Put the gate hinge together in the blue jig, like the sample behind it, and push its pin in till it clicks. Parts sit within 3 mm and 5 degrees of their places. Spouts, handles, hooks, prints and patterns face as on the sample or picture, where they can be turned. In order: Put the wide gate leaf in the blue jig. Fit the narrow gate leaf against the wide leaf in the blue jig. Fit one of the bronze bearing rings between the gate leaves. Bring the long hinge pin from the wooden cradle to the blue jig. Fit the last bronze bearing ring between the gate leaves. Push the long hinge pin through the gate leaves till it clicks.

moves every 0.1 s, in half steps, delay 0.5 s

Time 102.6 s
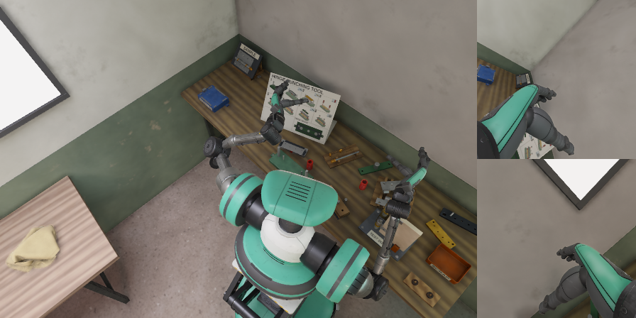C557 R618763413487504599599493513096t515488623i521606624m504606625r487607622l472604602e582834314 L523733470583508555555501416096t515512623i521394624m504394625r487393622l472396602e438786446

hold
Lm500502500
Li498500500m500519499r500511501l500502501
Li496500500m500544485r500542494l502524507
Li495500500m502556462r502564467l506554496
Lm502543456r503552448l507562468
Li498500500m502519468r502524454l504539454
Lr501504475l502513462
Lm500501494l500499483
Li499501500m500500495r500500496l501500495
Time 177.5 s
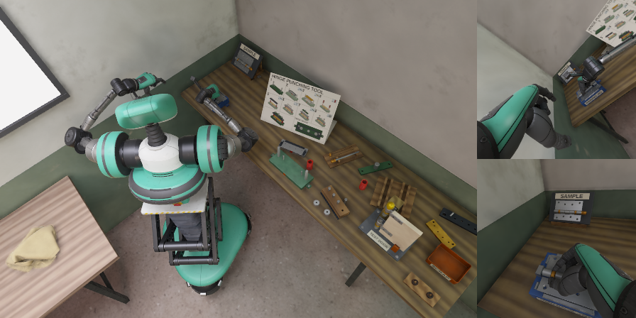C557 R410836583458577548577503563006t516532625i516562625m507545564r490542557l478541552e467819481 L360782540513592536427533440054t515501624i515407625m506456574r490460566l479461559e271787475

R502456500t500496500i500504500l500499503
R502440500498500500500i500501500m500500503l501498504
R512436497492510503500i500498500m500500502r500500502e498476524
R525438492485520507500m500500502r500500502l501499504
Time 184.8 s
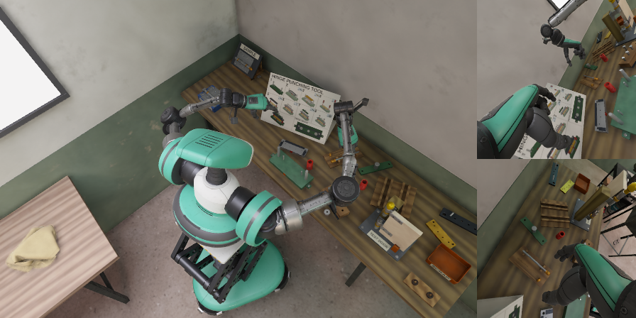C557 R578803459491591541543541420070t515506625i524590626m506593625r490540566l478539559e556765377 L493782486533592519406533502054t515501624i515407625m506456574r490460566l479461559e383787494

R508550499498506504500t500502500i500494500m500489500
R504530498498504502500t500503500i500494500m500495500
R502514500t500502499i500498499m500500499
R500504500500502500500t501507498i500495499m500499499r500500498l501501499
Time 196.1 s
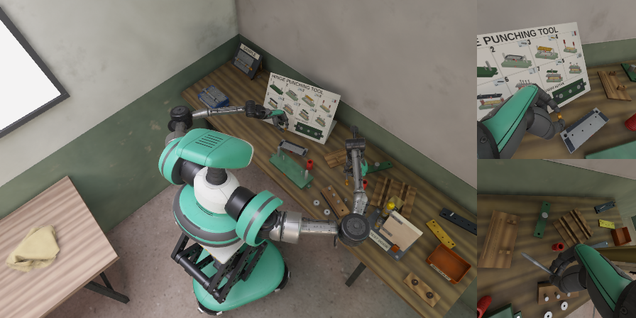C557 R578816428458591506589542485003t515538625i524556625m506556625r490543556l478542551e559769344 L511827502538583459426500432006t515469624i516441625m507456565r490459558l479459552e389788496

Rt501517493m500491495
hold
L500500500
hold
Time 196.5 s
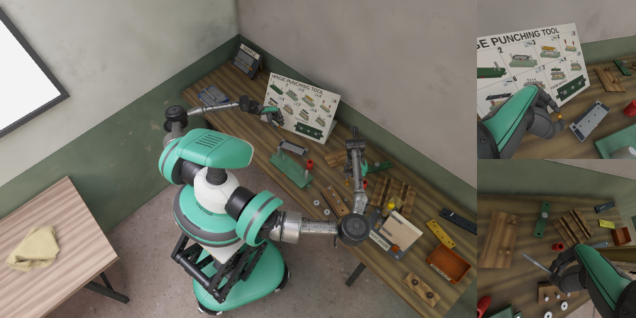C557 R578817428458591506589542485003t515538625i524556625m506556625r490543556l478542551e559769344 L508826503536583457423501436006t515469624i516441625m507456565r490459558l479459552e387787495

hold
hold
B501507504
B503519510
B505533517
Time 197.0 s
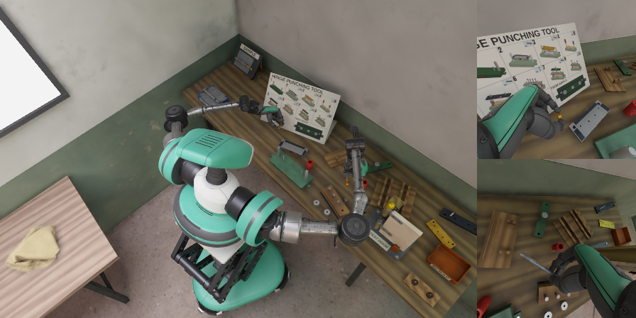C557 R578817428458591506589542485003t515538624i524555625m506556625r490543556l478542551e559769344 L508826503536583457423500436006t515469624i516441625m507456565r490459558l479459552e387787495

B506545523
B507554529
B508560532
B508563534
B508563534
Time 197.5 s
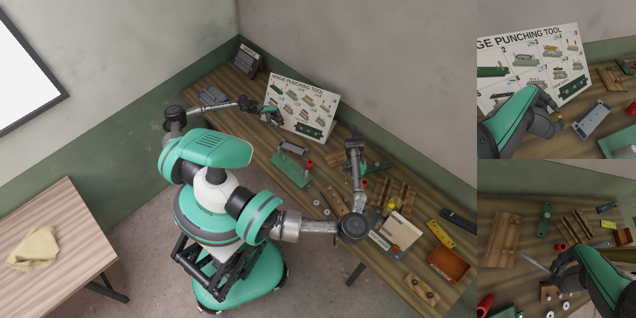C557 R575817433458590506589543487003t515538624i524555625m506556625r490543556l478542551e556769353 L503826508536584459424500435006t515469624i516441625m507456565r490459558l479459552e380787500

L498500498 B507559532
B507553529
B506544524
R505500494502500500500 B504532518
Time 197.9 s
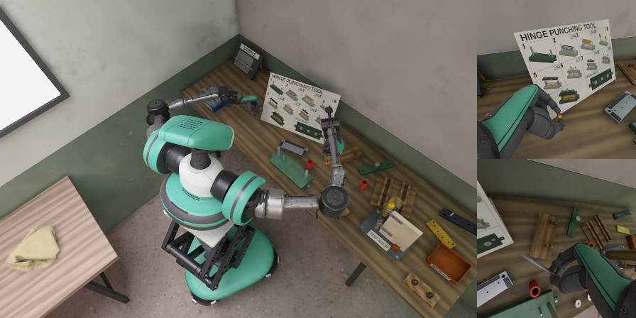C557 R553817464458591501590542495003t515538624i524555625m506556625r490543556l478542551e540769382 L475826531540583461430500429006t515469624i516441625m507456565r490459558l479459552e352787512

B502519510
hold
hold
hold
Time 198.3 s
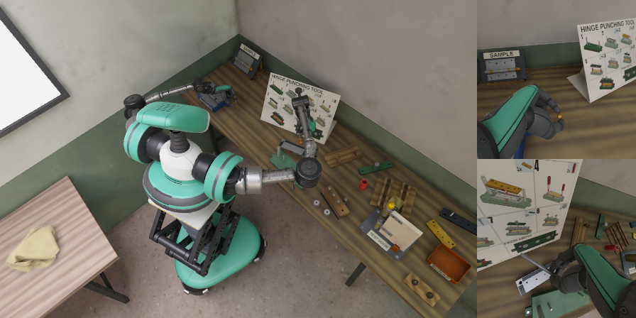C557 R527816492458591497591542503003t515538624i524555625m506556625r490543556l478542551e524769408 L443827552543583465437500423006t515469624i516441625m507456565r490459558l479459552e324787521

hold
hold
Rt503518494i498490497
hold
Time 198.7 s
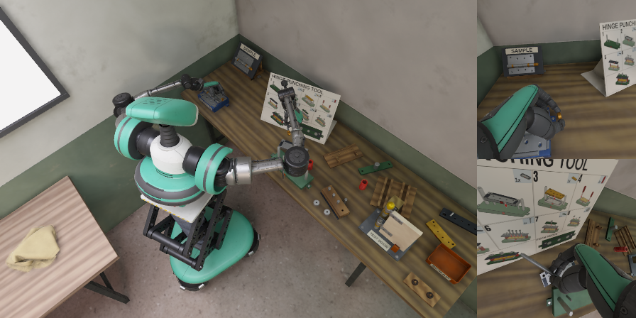C557 R519816499458591497591542505003t515538624i524555625m506556625r490543556l478542551e520769413 L434827558544583466439501421006t515469624i516441625m507456565r490459558l479459552e319787523

hold
hold
Lt500492498i501506499r500499499
hold
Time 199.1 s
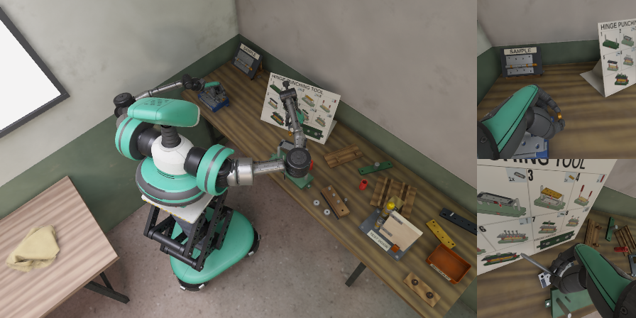C557 R520817499458591497591542505003t515538624i524555625m506556625r490543556l478542551e520769413 L435827557544583466439500421006t515469624i516441625m507456565r490459558l479459552e319787523

L493498505500502500500
L487498513500506500500
L471496530500514500500
L456494542498522500500
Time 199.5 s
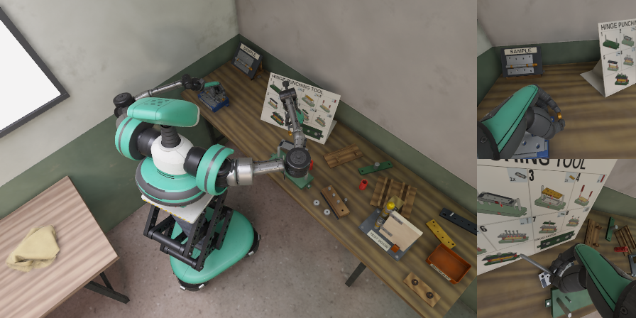C557 R520817499458591497591542505003t515538625i524555626m506556625r490543556l478542551e520769413 L435827557544583466439500421006t515469624i516441625m507456565r490459558l479459552e319787523

L450500548498524500500
L454512544500524500500
L469520529500516500500
L487522513
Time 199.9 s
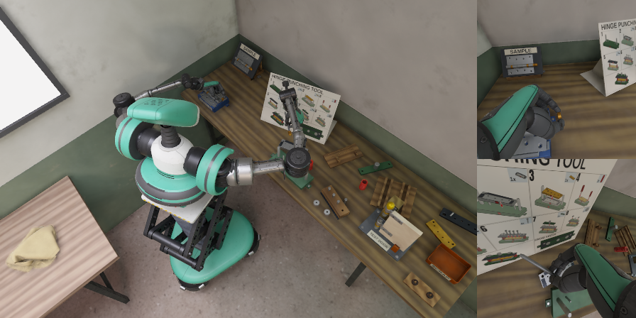C557 R520817499458591497591542505003t515538625i524555626m506556625r490543556l478542551e520769413 L433827559543583465436500423006t515469624i516440626m507456565r490458557l479459552e318787523

Rt502518493i497489496 L498516502
hold
hold
hold
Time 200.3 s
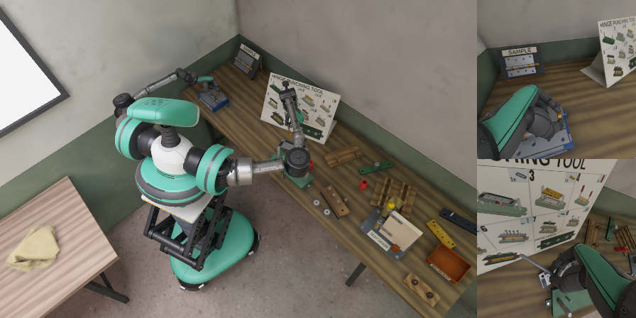C557 R520817499458591497591542505003t515538625i524555626m506556625r490543556l478542551e520769413 L423828569536583458425500434006t515469624i516440626m507456565r490458557l479459552e319789523

L498504498
L496508496
L496510496
L498508498
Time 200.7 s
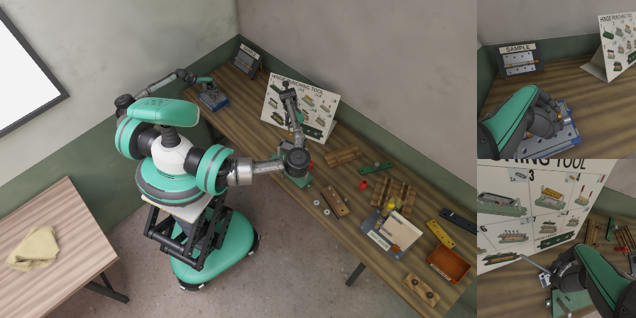C557 R520817499458591497591542505003t515538625i524555626m506556625r490543556l478542551e520769413 L422831569536583457424500435006t515469624i516440626m507456565r490458557l479459552e320790523

L500506498
hold
hold
hold
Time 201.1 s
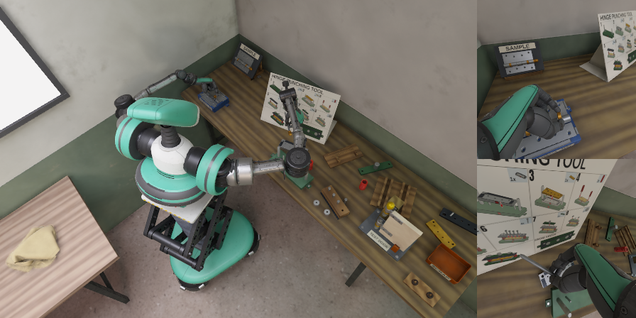C557 R520817499458591497591542505003t515538625i523555626m506556625r490543556l478542551e520769413 L422832569536583457424500435006t515469624i516440626m507456565r490458557l479459552e319790522

hold
L498500500500498500500
hold
L500502500500496500500
L500504500
L500506500
L500504500t502494499i501508498
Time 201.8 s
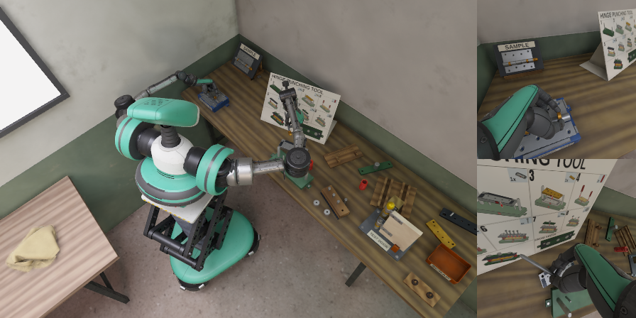C557 R520817499458591497591542505003t515538625i523555626m506556625r490543556l478542551e520769413 L422833568536583457424500435006t515469624i516440626m507456565r490458557l479459552e319790522

L500504500
hold
Rt503518493m500492496
hold
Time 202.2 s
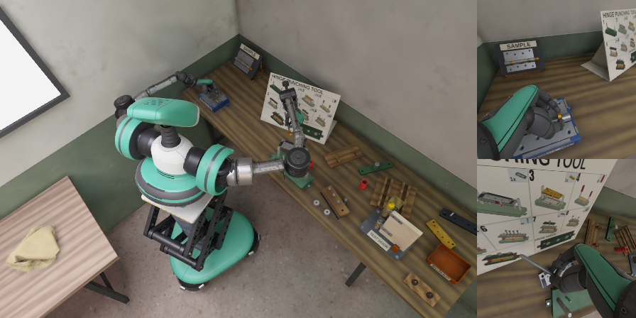C557 R520817499458591497591542505003t515538625i523555626m506556625r490543556l478542551e520769413 L422834569537583458425500433006t515469624i516440626m507456565r490458557l479459552e319791522

hold
L500502498
L500506498
L500508500500502500500
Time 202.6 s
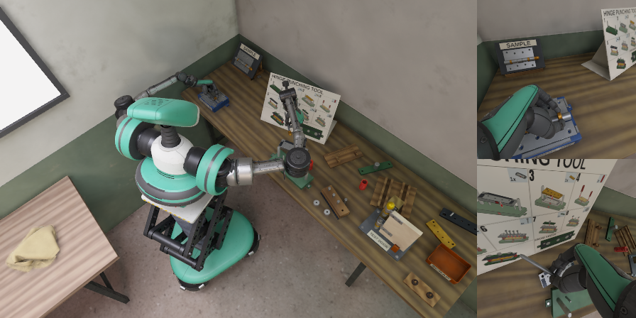C557 R520817499458591497591542505003t515538625i523555626m506556625r490543556l478542551e520769413 L422835569537583458425500434006t516469624i516441626m507456565r490458557l479459552e319791522

L498508500t500492498i501507498
L500508500
L500508500
hold
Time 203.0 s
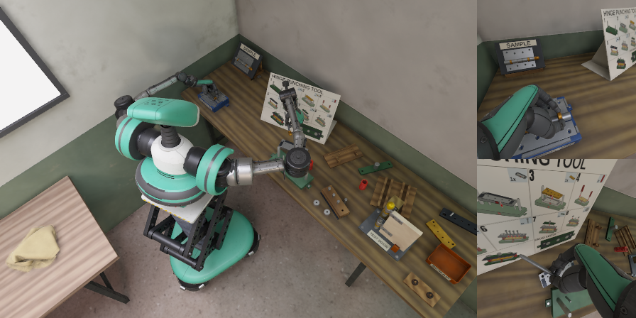C557 R520817499458591497591542505003t515538625i523555626m507556625r490543556l478542551e520769413 L422835568537583458425500434006t516469624i516441626m507456565r490458557l479459552e319791522

hold
L500500500t500495498i501505498
Lt500498500i500502500
Lt500501500i500499500
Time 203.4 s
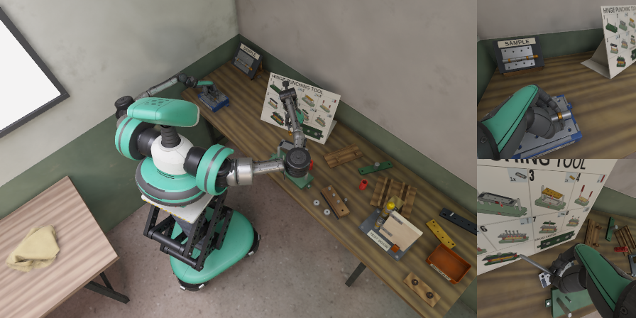C557 R520817499458591497591542505003t515538625i523555626m507556625r490543556l478542551e520769413 L422837569537583458425500434006t515469624i516441626m507456565r490458557l479459552e319792522

Lt500501500i500499500
Lt500502500i500498500
R498498500 L500498500t500503500i500497500
R490500505502498496500 Lt500506500i499492500m500500502r500501501l500500501
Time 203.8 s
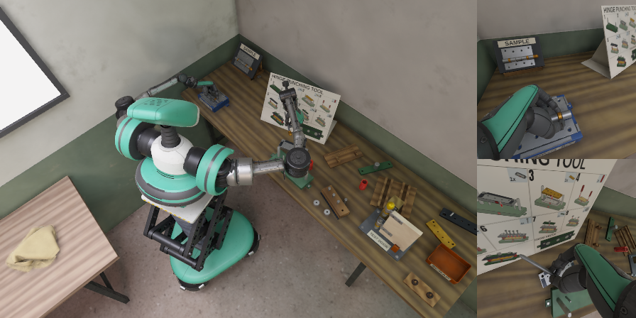C557 R520817499458591497591542505003t515538625i523555626m507556625r490543556l478542551e520769413 L422837569537583458425500434006t515469624i516441626m507456565r490458557l479459552e319792522

R475502512503494492500 L500496500t500507500i499490499m500499504r500500503l500502503
R454506524505490486500 L498492500t500503500i499494499m500500504r500501504l500501505
R435508534508486481500 L498486500t499500500m499500504
R418512541510484475500 L500484500t500498500r500500502l500500503
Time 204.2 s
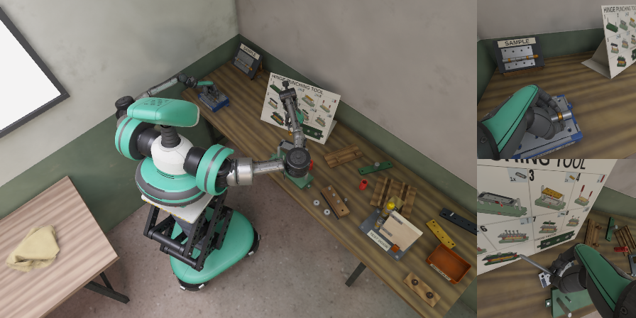C557 R520817499458591497591542505003t515538625i523555626m507556625r490543556l478542551e520769413 L422837569537583458425500434009t516471624i516439626m507456565r490458557l479459552e319792522

R412512544512482473500 L500484500m500500502r500500502l501501502
R410514546512482473500e484500565 L500482500t500499500m500500502r500500502l500500502
R410514546512482473500e480500570 L498478500i500501500m500500502r500500502
R410514546512482473500e473502576 L498476500m500500502r500500502l500500501
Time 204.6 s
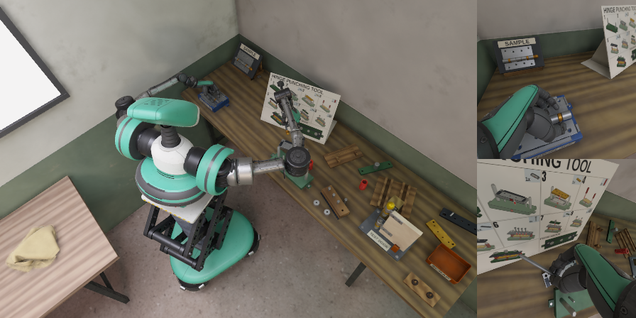C557 R514818503465594498593535511003t515538625i523555626m507556625r490543556l478542551e519770417 L422836569536583458425499434019t515477624i515430625m507455568r490459561l478461556e319791522

R410514546512480473500 L500474500m500500502
R412514546512480473500 L500470502m500500502
R410516546512482473500 L497470508r500501501
R410516544512482473500e444504583 L494476518m500500501e503488506
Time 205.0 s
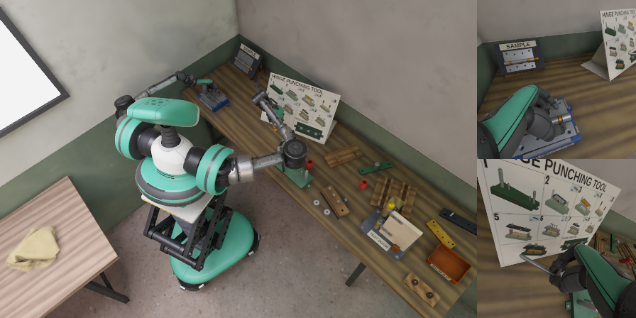C557 R496821513485599502596514526003t515538625i523555626m507556625r490543556l478542551e517771430 L422832569537583458425500434017t515475624i515430625m506456571r490459563l478461558e319790522

R412514544513482471500e437502581 L494484526r500501501e509490509
R412514546513482471500e429504576 L494490528
R412516546510480473500e423508571 L494492526500500498500
R412518544510480473500e418508565 L494496522
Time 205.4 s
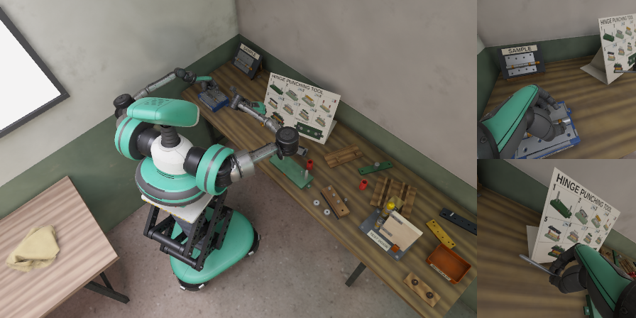C557 R478824524504599510592492539003t515538625i523555626m507556625r490543556l478542551e508773447 L422827569536583458425500434017t515475624i515431625m506456573r490459565l478461559e319788523

R416520543512482473500e417512557 L494500518
R426526540510486479500e424516543 L497496516
R445536531507490487500e437522531 L495498512
R468534519505494492500 L497498508
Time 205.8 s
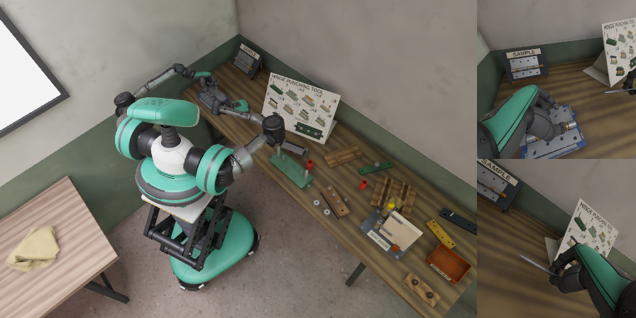C557 R460827534523595521582469549003t515538625i523555626m507556625r490543556l478542551e494774463 L421824574537583458425500434017t515475624i515431625m506456574r490460566l478461559e321787524

R485526509 L500498504
R496514502
hold
hold
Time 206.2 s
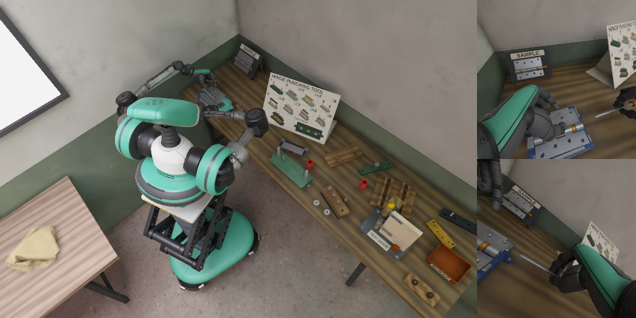C557 R444832544537588530568452555003t515538625i523555626m507556625r490543556l478542551e477777473 L420824578537583458425500434017t515475624i515431625m506456574r490460566l478461559e323787525

R504498502504500502500
R506498505508500505500
R508500503507502507500
R508500503508502505500t504518493m498493497
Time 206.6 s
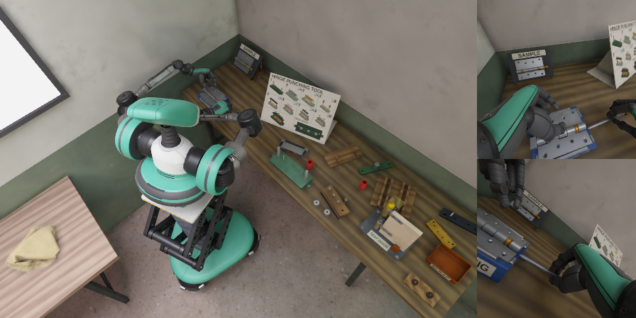C557 R441837546538586532566450556003t515538625i523555626m507556625r490543556l478542551e475780474 L419823579537583458425500434017t515475624i515431625m506456574r490460566l478461559e323787525

hold
hold
hold
R496496502
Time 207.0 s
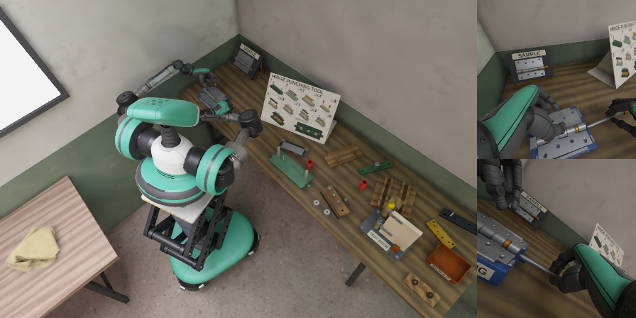C557 R442837547536586536568450553003t515538625i523555626m507556625r490543556l478542551e476780474 L419823579537583458425500434017t515475624i515431625m506456574r490460566l478461559e323787525

R491496505498500498500
R491498507
R491498509
R491498511
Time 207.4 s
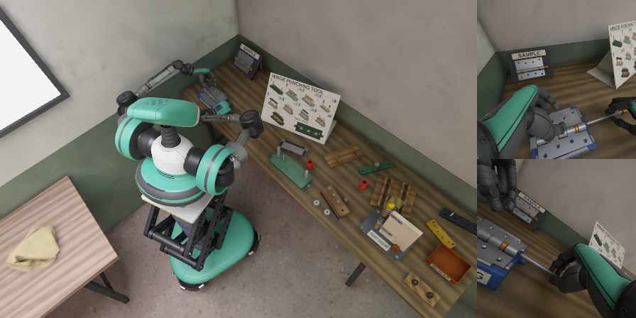C557 R442837547535586537568449552003t515538624i523555626m506556625r490543556l478542551e476780473 L419823579537583458425500434017t515475624i515431625m506456574r490460566l478461559e323787525

R487498513
R484498517
R482498522e480520502
R480498524e478532500
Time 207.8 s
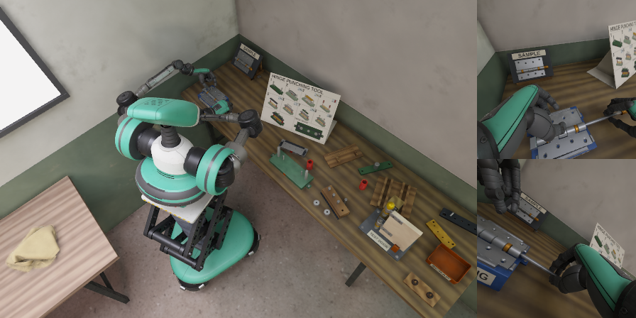C557 R441836549536586537568449553003t515538625i523555626m506556625r490543556l478542551e474781474 L419823579537583458425500434017t515475624i515431625m506456574r490460566l478461559e323787525

R480500524e476534500
R478500526e474530500
R475502528e472528500
R478500524e474522500
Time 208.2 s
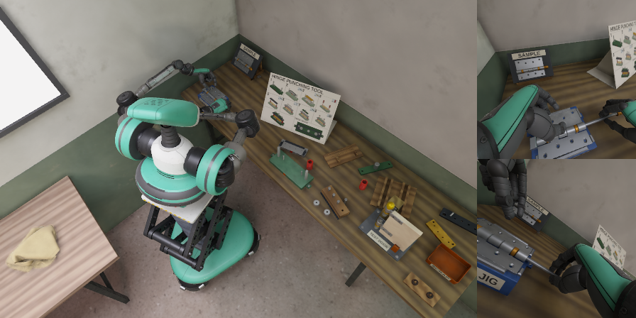C557 R437836552536586536568449553003t515538624i523555626m506556625r490543556l478542551e470783475 L419823579537583458425500434017t515475624i515431625m506456574r490460566l478461559e323787525

R484502521e478516500
R491502511
hold
hold
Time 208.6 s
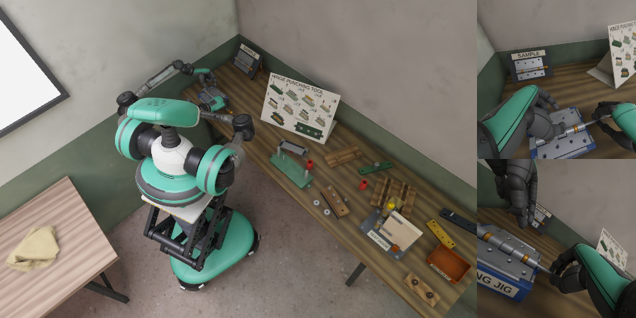C557 R434836557536586536568449552003t514537624i523554626m505556625r490543556l478542551e465789475 L420823579537583458425500434017t515475624i515431625m506456574r490460566l478461559e323787525

hold
R500502502t502510497i499495498m500497499
R500498500t499500500i500499500m500499500e502510496
R500498498t500499500i500501500m500501500
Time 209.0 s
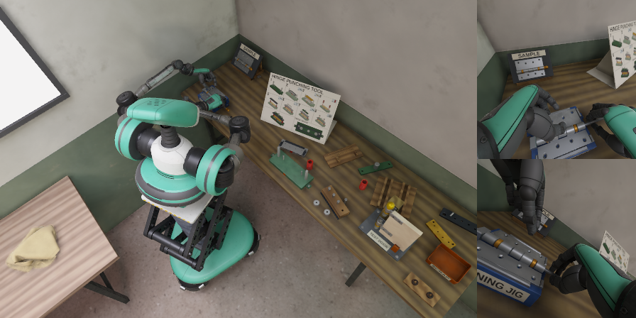C557 R431836559536586536568449552003t514537624i523554626m505555625r490543556l478542551e462791476 L419823579537583458425500434017t515475624i515431625m506456574r490460566l478461559e323787525

R500498498t500499500i500502500m500502500
R496488496t500498500i500502500m500503500 L500498500
R495478491502500502500t500498500i500503500m500503500e506504497
R499474486503500512500t501496500i500506500m500505500r500498503l501498502e523514488
R510478483502500524500r500497504l500499503
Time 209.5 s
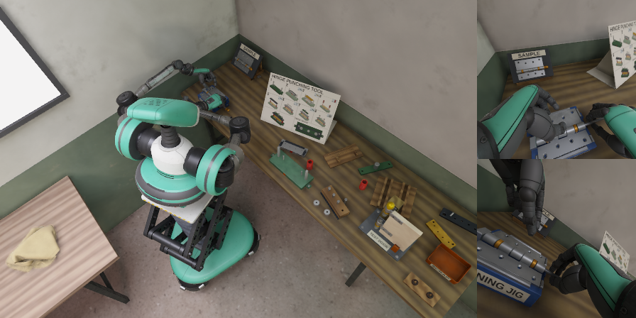C557 R431836559536586536568449553006t514535625i523555626m506556625r490543556l478542551e462792475 L419823579537583458425500434017t515475624i515431625m506456574r490460566l478461559e323787525

R518484483503498532500r500498507l501498506
R522490484505498537500t500500499i500501499m501501500l500499504
R522492484505498537500r500499503
R522492484505498537500r500500502l500500502
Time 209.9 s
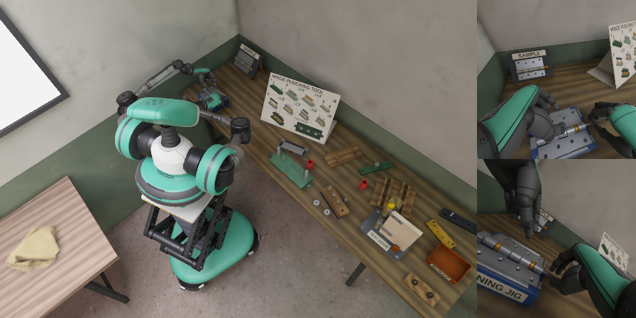C557 R430832558533587537570451552012t514533625i523559626m506560625r490543556l478542551e464793474 L419823579537583458425500434017t515475624i515431625m506456574r490460566l478461559e323787525

R522494484505498537500r500500502
R522496484505498539500r500500502
R522496484505498539500r500500502l501500501
R522496484503496536500
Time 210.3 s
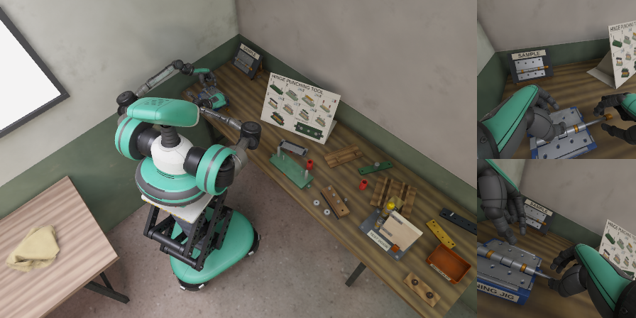C557 R433830554510591540579468552016t515531624i523562625m506562625r490540563l478540557e476797468 L420823579537583458425500434017t515475624i515431625m506456574r490460566l478461559e323787525

R523494486503496536500
R521496486505498539500l500499501
R522498484505498539500
R522498484505498537500
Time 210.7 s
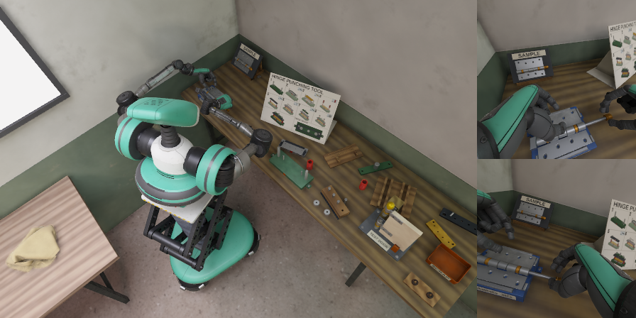C557 R437829551484589543584489553016t515532624i523562625m507562625r490540565l478540558e487801459 L420823579537583458425500434017t515475624i515431625m506456574r490460566l478461559e323787525

R522496484505498537500
R522498484505498539500
R522500484505498539500
R522504482507498535500
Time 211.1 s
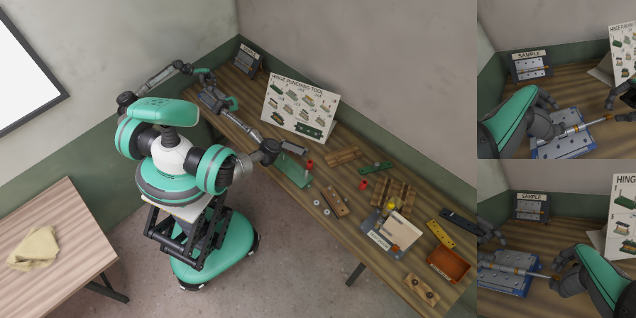C557 R440829548459580545582511556016t515531624i523562625m507562625r490540566l479539559e495806449 L420823579537583458425500434017t515475624i515431625m506456574r490460566l478461559e323787525

R522518478511502529500e522514438
R520532476514506521500e514518437
R512536483511506511500e504518456
R503528494
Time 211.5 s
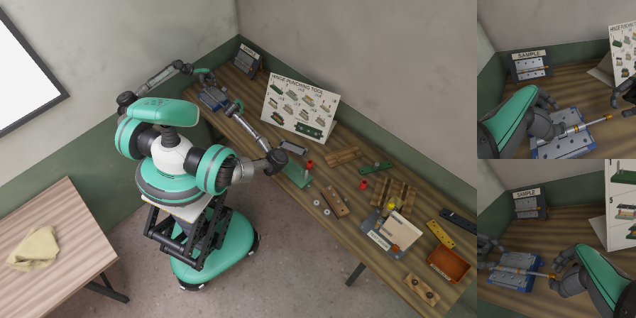C557 R444828545439564546576531558016t515531624i523562625m507562625r490540566l478539559e500809437 L420823579537583458425500434017t515475624i515431625m506456574r490460566l478461559e323787525

R498518500
hold
hold
hold
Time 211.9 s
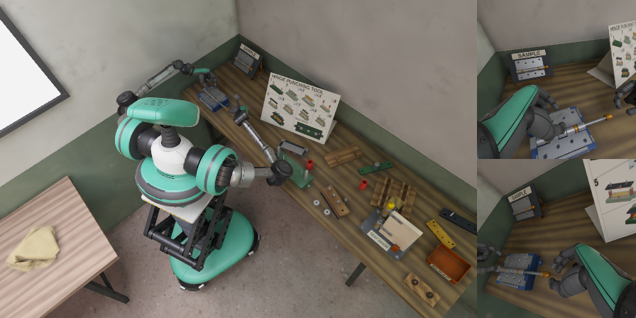C557 R448833541431549553571538559016t515531624i523562625m507562625r490540566l478539559e503812425 L420823579537583458425500434017t515475624i515431625m506456574r490460566l478461559e323787525

R498500502t500504500i500496500m500495500
R497502506
R495504508500498500500m500495500
R495504508t500503500i500496500m500495500
R495504506t500503500i500496500m500495500
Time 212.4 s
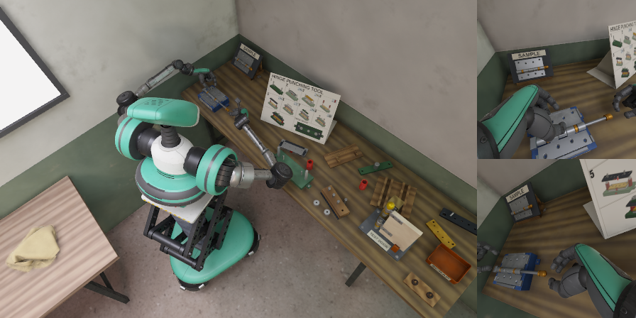C557 R447835541431549553572537559016t515531624i523562625m507562625r490540566l478539559e503813425 L420823579537583458425500434017t515475624i515431625m506456574r490460566l478461559e323787525

R495502506m500495500
R493502507t500503500i500496500m500496499
R493502507498498500500t500503501i500496501m500497500
R495504506t500503500i500496500
